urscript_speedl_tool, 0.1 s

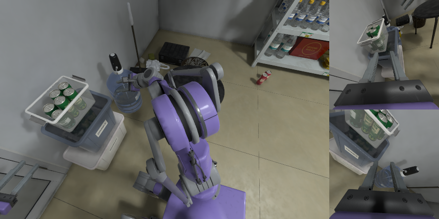R -241 576 502, -81 53 26, -4 -49 87, 36. L -484 539 99, 2 40 92, 93 34 -17, 34. Camera 1270, 0 85 53, 100 0 0

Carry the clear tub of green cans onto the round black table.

speedl(in_tool([0.059, 0.010, 0.033, 0.28, -0.20, -0.41]), a=5) # right
rq_move(141) # right
speedl(in_tool([0.010, 0.009, 0.075, 0.49, -0.30, 0.37]), a=5) # left
rq_move(147) # left
